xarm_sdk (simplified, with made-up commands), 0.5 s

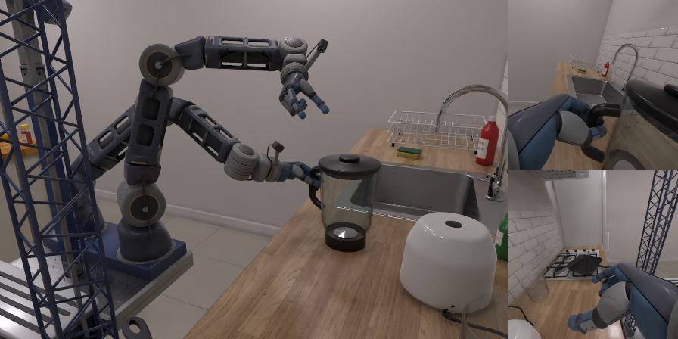R 269 -592 352, -27 -73 -62, -94 35 0, 43, tips 12 1 104, 13 77 106, 5 37 62, -8 34 55. L 409 -568 138, 5 -90 -43, -100 -6 0, 1, tips 13 -32 104, 18 -44 104, 3 -46 105, -11 -50 103. Camera -488 -830 491, 85 43 -32, 44 -90 -2
right.set_servo_cartesian([269.2, -592.1, 351.6, -179.8, -51.5, -110.5])
right.set_gripper_position(458)
right.move_thumb(12.3, 0.9, 104.3)
right.move_index(12.7, 77.4, 105.5)
right.move_middle(5.3, 36.6, 62.2)
right.move_ring(-8.1, 34.0, 55.3)
left.set_servo_cartesian([409.1, -568.3, 137.8, -179.8, -64.2, -86.7])
left.set_gripper_position(7)
left.move_thumb(13.1, -31.8, 103.7)
left.move_index(17.9, -43.8, 104.2)
left.move_middle(3.2, -46.5, 105.1)
left.move_ring(-10.7, -50.1, 102.7)

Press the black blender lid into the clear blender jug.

right.set_servo_cartesian([269.6, -592.0, 351.9, -179.8, -51.3, -110.5])
right.set_gripper_position(455)
right.move_thumb(12.7, 1.0, 104.4)
right.move_index(13.2, 77.4, 105.4)
right.move_middle(5.4, 36.6, 61.6)
right.move_ring(-8.1, 34.1, 55.2)
left.set_servo_cartesian([401.5, -557.7, 137.5, -180.0, -64.2, -83.3])
left.set_gripper_position(0)
left.move_thumb(12.9, -33.3, 102.9)
left.move_index(17.7, -43.0, 104.2)
left.move_middle(3.2, -46.4, 105.1)
left.move_ring(-10.2, -48.9, 102.0)
